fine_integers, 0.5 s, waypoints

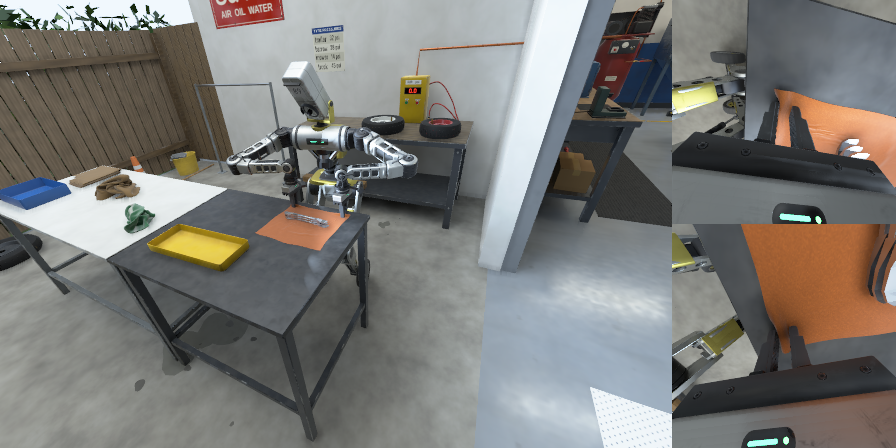R 276 -92 13, 1 0 -100, 99 -16 1, 16. L 317 190 13, 1 0 -100, 99 -16 1, 17. Base. Camera 1409 574 701, -78 -31 -54, -32 94 -7
27567,-9220,1312,23916,20258,76,1609,31741,18996,1317,23923,20269,41,1709,0,0,0

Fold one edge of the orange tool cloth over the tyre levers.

28582,-9445,1021,23972,20305,2,809,32767,18844,1124,23978,20316,-34,809,0,-1,-1
